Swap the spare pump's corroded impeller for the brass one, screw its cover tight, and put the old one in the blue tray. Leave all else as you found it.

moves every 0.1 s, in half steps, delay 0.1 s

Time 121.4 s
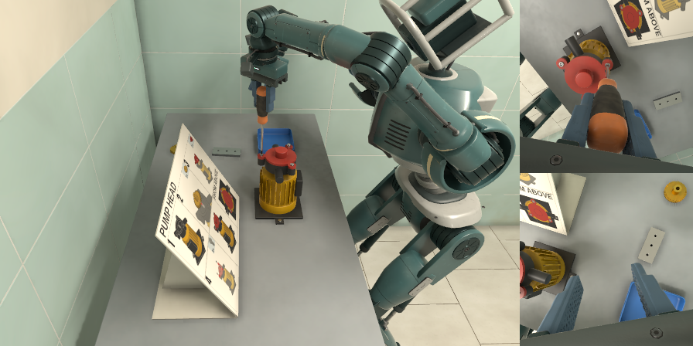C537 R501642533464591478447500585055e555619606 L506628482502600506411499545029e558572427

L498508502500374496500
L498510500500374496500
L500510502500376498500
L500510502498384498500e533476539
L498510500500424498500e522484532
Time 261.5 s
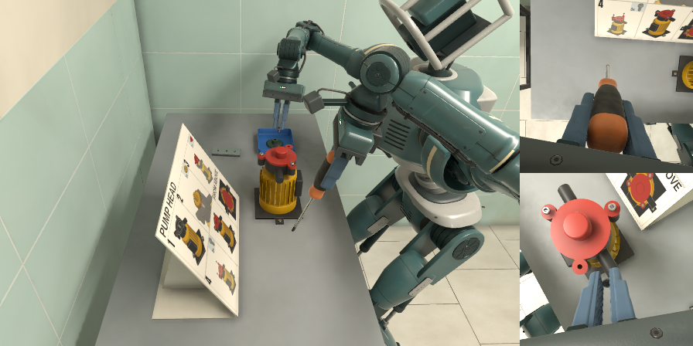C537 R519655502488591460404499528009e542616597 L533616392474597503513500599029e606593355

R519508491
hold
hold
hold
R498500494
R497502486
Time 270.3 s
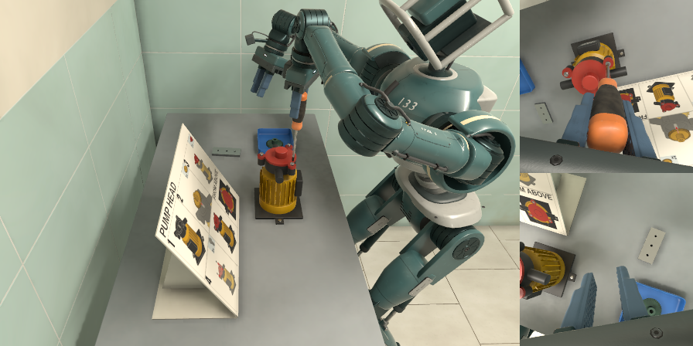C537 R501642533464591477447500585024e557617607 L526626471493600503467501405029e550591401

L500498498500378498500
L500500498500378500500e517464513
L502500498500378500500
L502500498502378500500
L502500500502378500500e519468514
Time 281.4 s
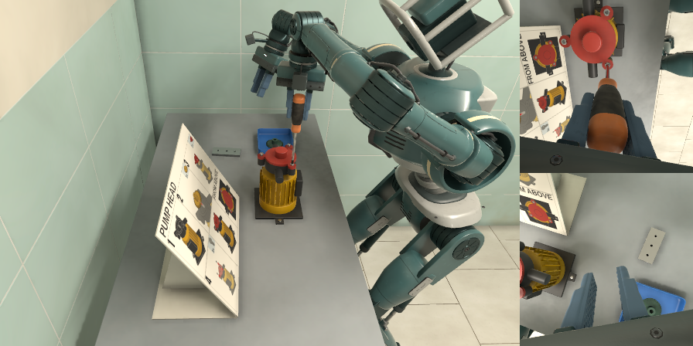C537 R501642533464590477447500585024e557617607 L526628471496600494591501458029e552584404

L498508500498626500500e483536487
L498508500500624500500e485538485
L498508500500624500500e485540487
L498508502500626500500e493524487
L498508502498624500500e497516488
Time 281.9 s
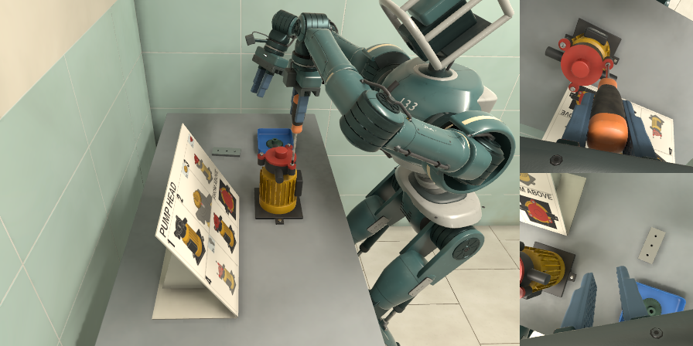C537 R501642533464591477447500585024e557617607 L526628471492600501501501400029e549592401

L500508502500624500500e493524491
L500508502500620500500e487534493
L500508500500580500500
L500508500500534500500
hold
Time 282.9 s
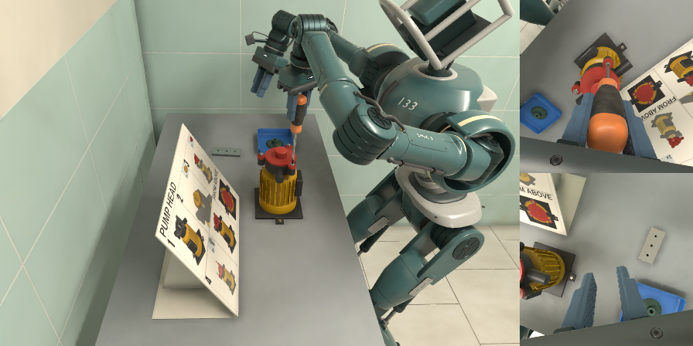C537 R500642533464591477447500585024e557617607 L526627472496600506425501433029e548594400

L500496498500384500500e518462503
L498498498502378498500
L498498498502376498500
L500500498500378498500
L502500498500378500500e517464513
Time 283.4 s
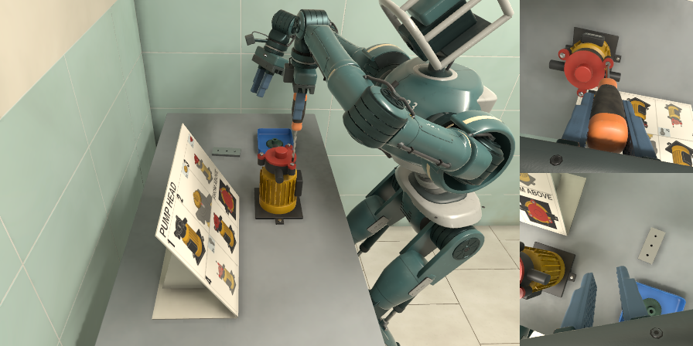C537 R500642533464591477447500585024e557617607 L526626471493600499523501403029e552586402

L502500498500378500500
L502498498500378500500
L500500498502378498500e519468516
L502500498502378498500
L502500500500378500500
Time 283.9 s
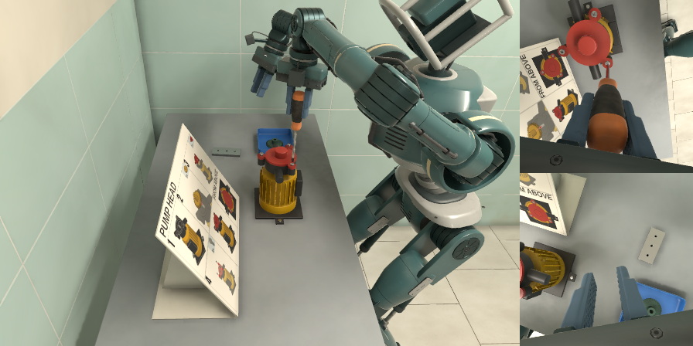C537 R500642533464591477447500585024e557617607 L526626471498600494594500467029e556579405

L502498500500378500500e519470516
L502500502500378500500
L502500500500376498500
L502500500500376498500e527470512
L502498502500378500500
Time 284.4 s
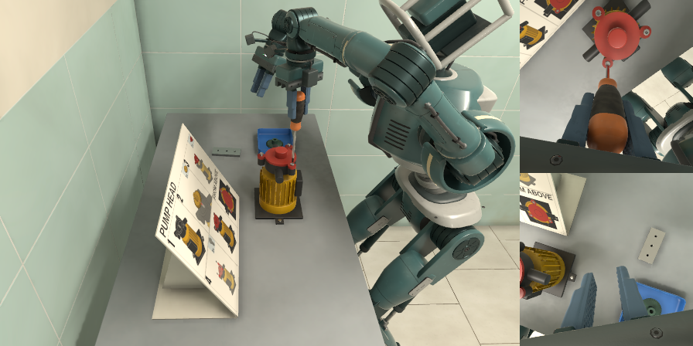C537 R501642533464590477447500585024e557617607 L527626471505600495570500571029e561571408

L502498502500378500500
L500500502500378500500
L500500502500378498500e537466517
L500500502500378498500
L500498502500378500500
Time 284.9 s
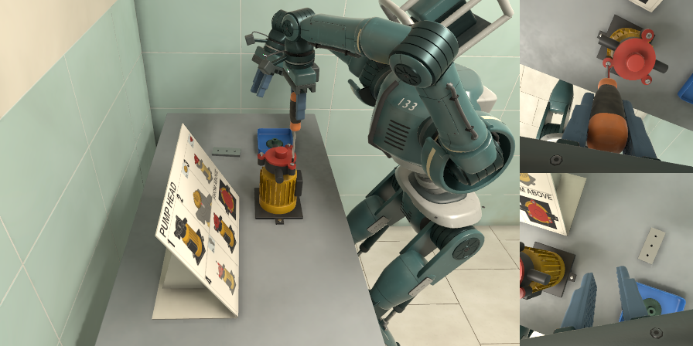C537 R500642533464591477447500585024e557617607 L527626471507600502467500594029e570563412

L498500502500378500500
L498500502500378500500e533478519
L498498500500378498500e521486508
L498500500500378498500
L498502500500378498500
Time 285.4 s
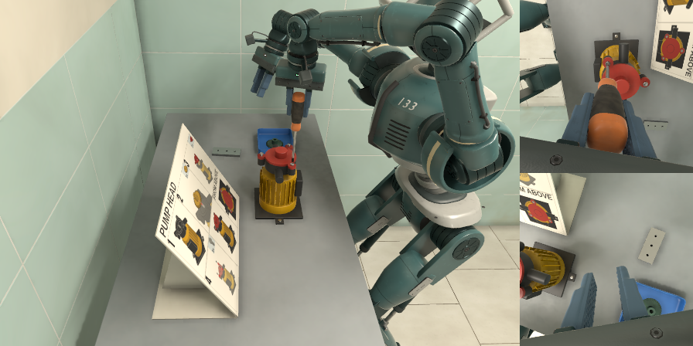C537 R501642533464591477447500585024e557617607 L526626472501600507401500511029e579556416

L498506500500386500500
L498512500500428500500
L500516498500482500500
L500512500500546500500
L502508500500596500500e452526446
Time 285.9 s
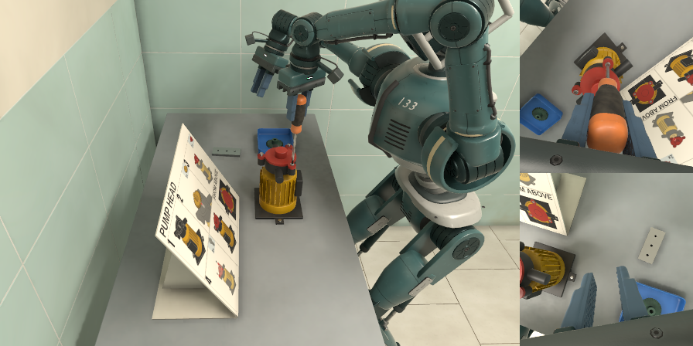C537 R501642533464590477447500585024e557617607 L526628472496600506418500443029e584553423

L502508500500620500500e433542429
L502508498500624500500
L502508498500624500500
L502508498500626500500
L502508496500626500500
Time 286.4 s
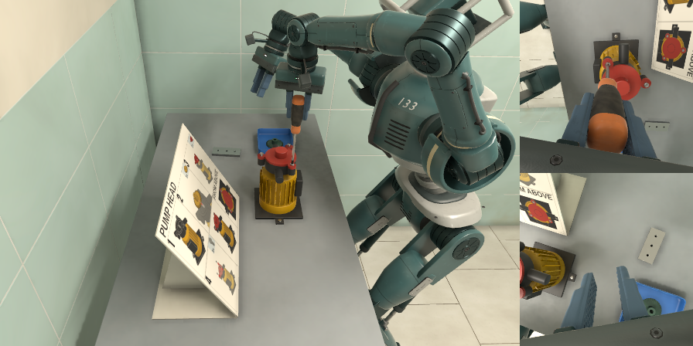C537 R501642533464590477447500585024e557617607 L527628472502600506410499544029e570563410

L500508496500626498500
L500508496500626500500
L500508496500626500500e466536493
L500508496500624500500
L500508498498624500500e474526500
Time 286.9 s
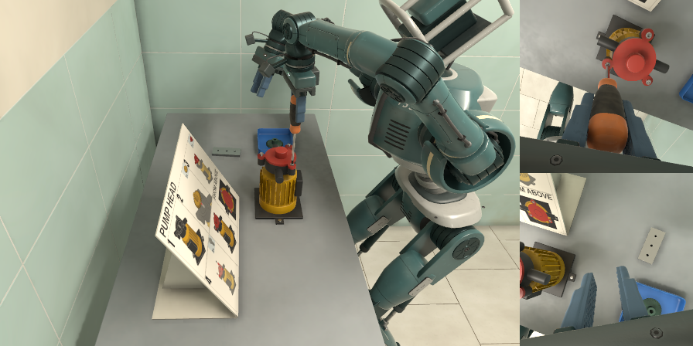C537 R501642533464591477447500585024e557617607 L527628471506600500501500600029e561572407

L498508498498626500500e478524500
L498508498498626500500e478528496
L498508496500624500500e477532492
L496508496500624500500e477532490
L496508498500626500500e477534490
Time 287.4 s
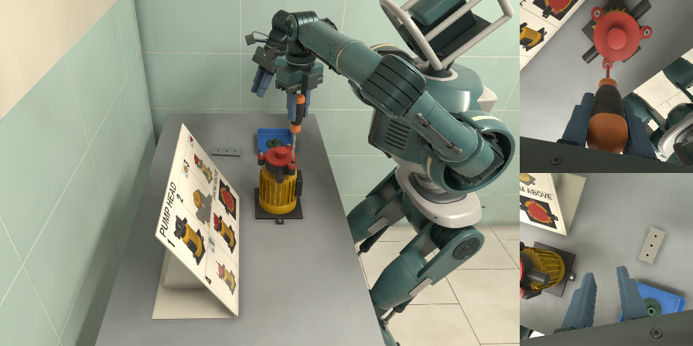C537 R501642533464590477447500585024e557617607 L527628471502600494590501543029e556578406

L496508500498626500500e479534490
L496508500498624500500e481534488
L496508500500624500500e483534485
L496508500500626500500e483536487
L498508500500626500500e485536485
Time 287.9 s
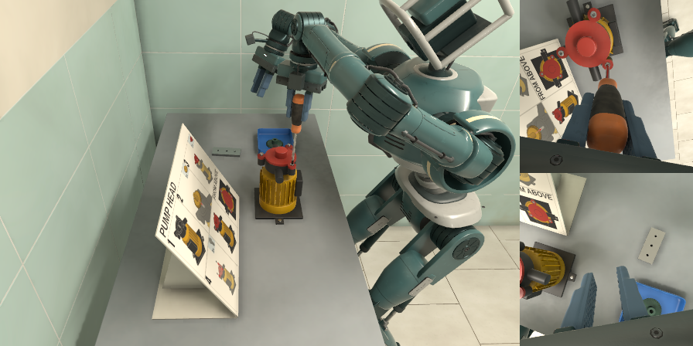C537 R501642533464590477447500585024e557617607 L526628471495600494584501446029e552584404

L498508500500624500500
L498508502500624500500
L498508502500624500500e493522487
L498508502500626500500e497516488
L500508502500626500500e493524489
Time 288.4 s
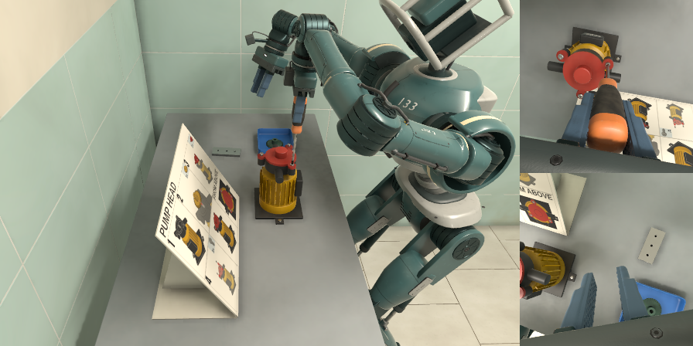C537 R501642533464590477447500585024e557617607 L526628471493600501488500401029e549592401

L500508502500616500500e489532493
L500508500500574500500
L500508500500530500500
hold
hold
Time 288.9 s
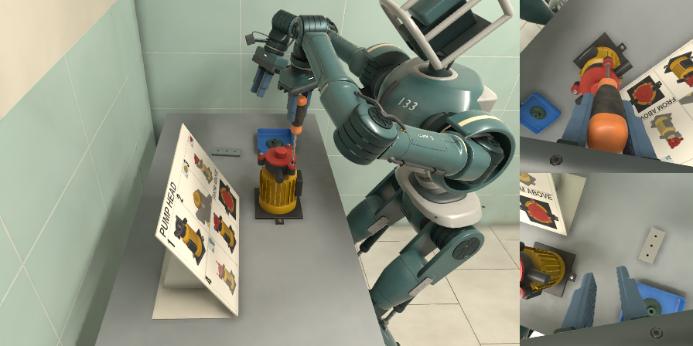C537 R501642533464590477447500585024e557617607 L526628472495600505422499438029e548596400

L498498500
L498490500502494498500
L498486498502452498500
L500490498500404498500
L500496498500382498500
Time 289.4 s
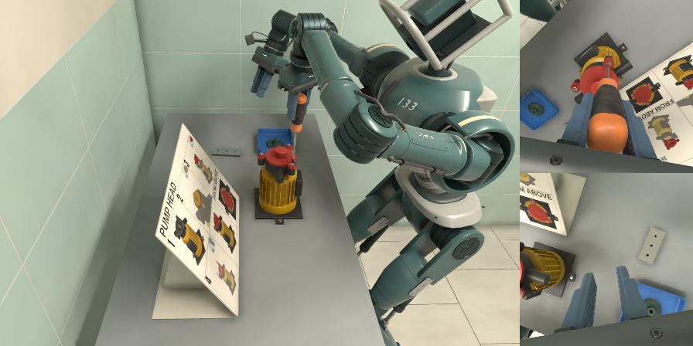C537 R500642533464591477447500585024e557617607 L526627472495600506431501428029e548595400

L498500498500378500500e518462505
L498500496500378500500
L500498498502378498500
L500500498502378498500e517466513
L502500498500378498500
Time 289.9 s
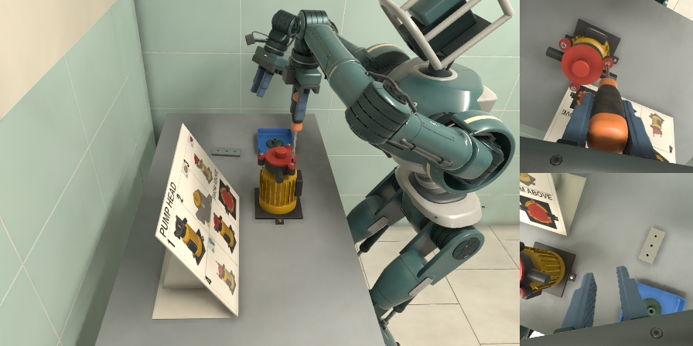C537 R501642533464591477447500585024e557617607 L526627471494600498543501410029e553584403

L502500500500378500500
L502500500500378500500
L502500498500378498500e519466514
L502498498500378498500
L502498500500376500500
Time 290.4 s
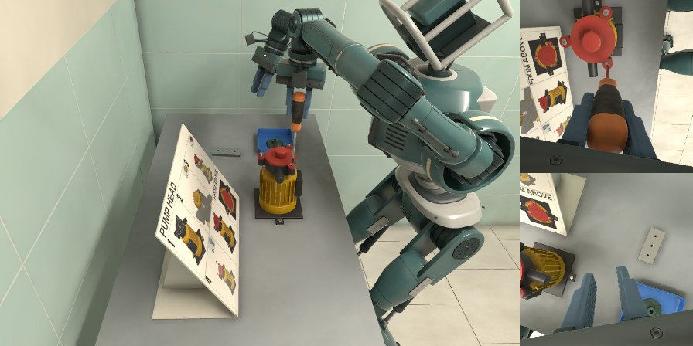C537 R500642533464591477447500585024e557617607 L526627471499600494599500489029e557577406

L502500502500378500500
L502500500500378500500e525470512
L502500500500378500500
L502498502500378500500
L500498504502378498500e531470512
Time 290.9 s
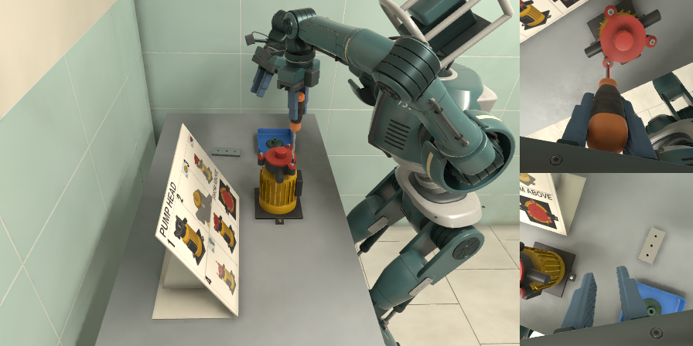C537 R501642533464591477447500585024e557617607 L527627471506600497543500590029e564568409

L500500502502378498500
L500500502500378500500
L500500502498378500500
L500500502500378498500e542466525
L498500502500378498500
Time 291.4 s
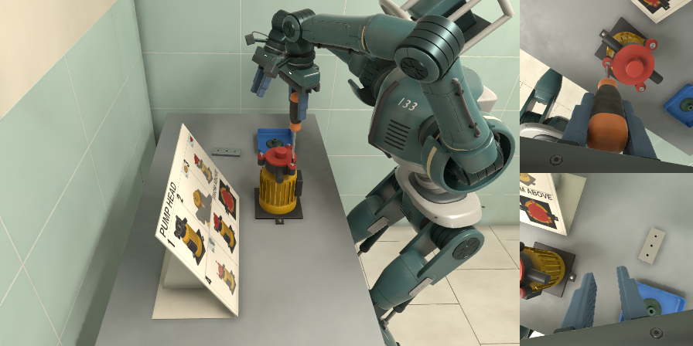C537 R501642533464591477447500585024e557617607 L527626471506600504447500585029e571561413

L498498500500378500500e533478519
L498498500500378500500e520488504
L498500498500378498500
L498502500500378498500
L498506502500386500500
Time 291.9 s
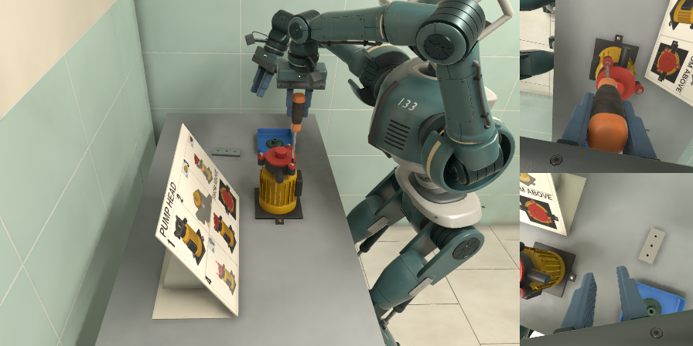C537 R500642533464591477447500585024e557617607 L526626471499600507401500489029e580555418

L498514500500428500500
L500518498500472500500
L500514498
L500512500500506500500
L500512500500538500500
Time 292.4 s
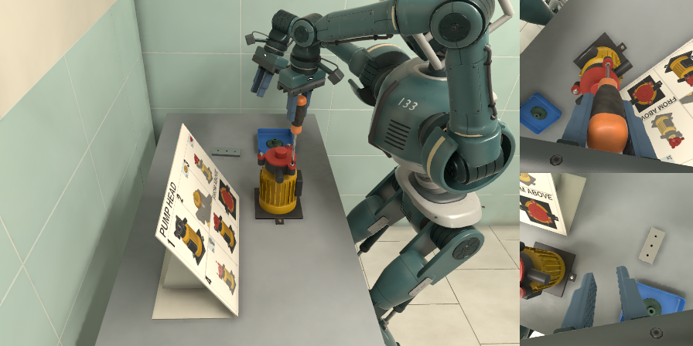C537 R501642533464590477447500585024e557617607 L526628472495600506421500438029e586552425

L502512500500574500500
L502512500500598500500e446530444
L502512500500610500500e437542437
L502512498500616498500
L502510498500618498500
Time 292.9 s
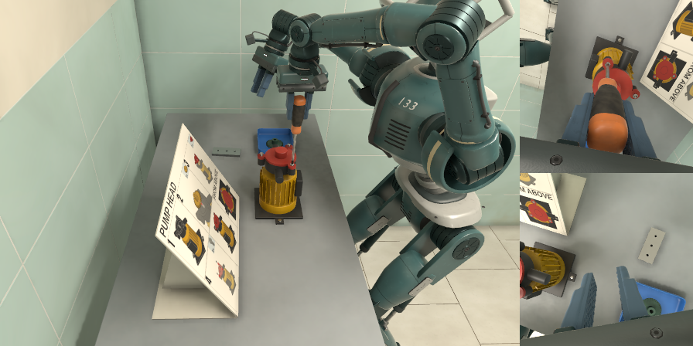C537 R501642533464590477447500585024e557617607 L526628472499600507400499496029e577557415

L502510498500610500500
L502510498500596500500
L500510498500562500500
L500510500500530498500
hold
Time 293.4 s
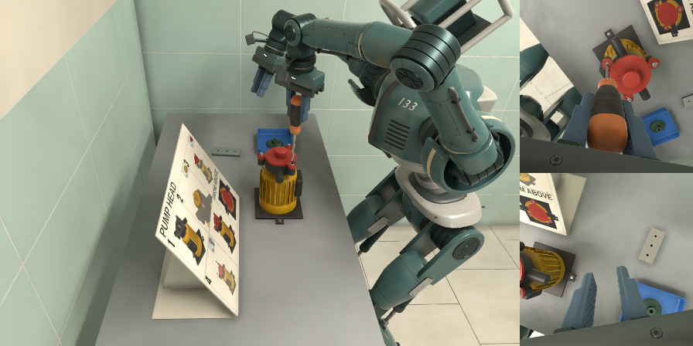C537 R501642533464590477447500585024e557617607 L526628472504600505428499569029e568565408

hold
L502498500500498500500
L498488502500482500500
L486482503500462500500
L473486506500446500500
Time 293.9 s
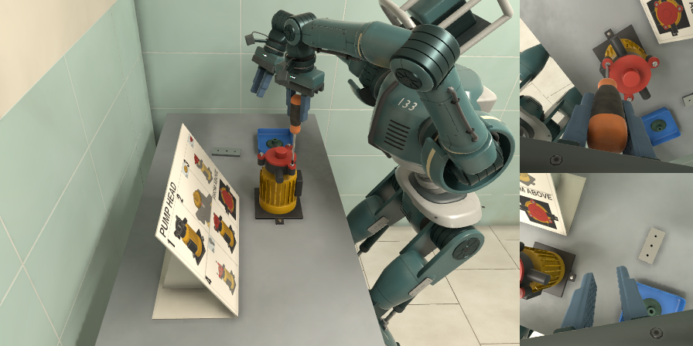C537 R500642533464591477447500585024e557617607 L526627472504600506422500563029e569564410

L459490509500430498500
L449488510500414498500
L447490516500406500500e504488554
L452494522500406502500e505490561
L455500531500406500500e501496566
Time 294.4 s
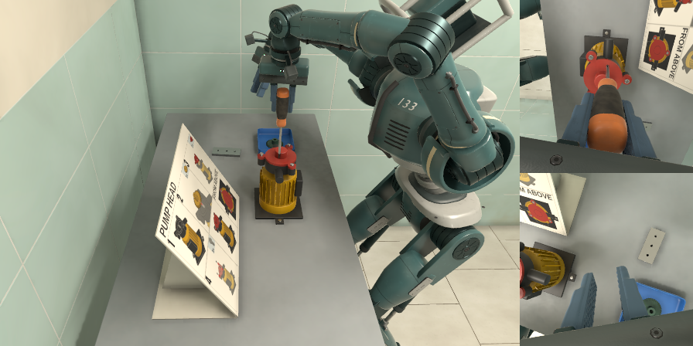C537 R500642533464591478447500585024e557617607 L516624474501600507400501504029e569562419

L459502535500408500500
L467504532500422500500
L476502524500440500500
L485500513502466500500
L496500506502488500500
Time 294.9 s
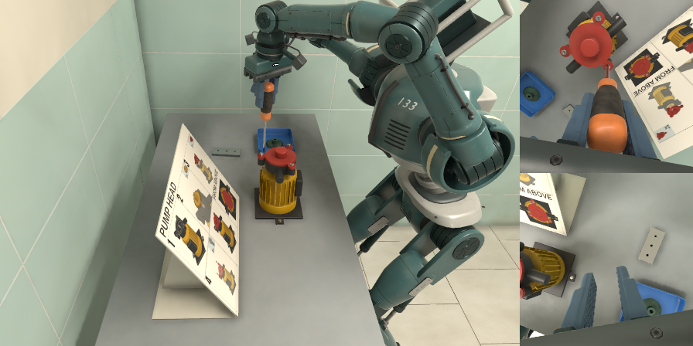C537 R501642533464591477447500585024e557617607 L506625482496600505424500435029e569563434

hold
L500500500500500500500
hold
hold
L500506498
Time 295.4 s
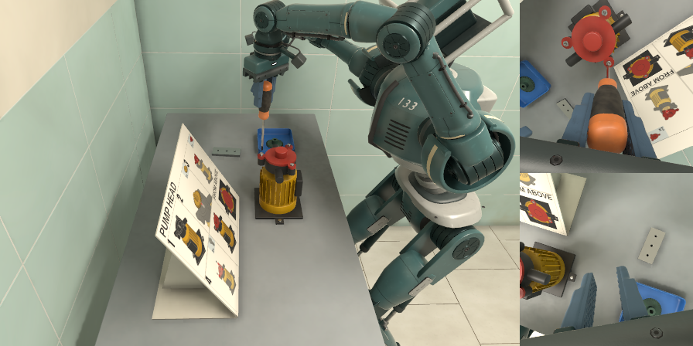C537 R500642533464591477447500585024e557617607 L505625483495600506428501431029e568563435

L498512498
L498518498
L500520500498504500500
L502514500500528500500
L502510500500560500500
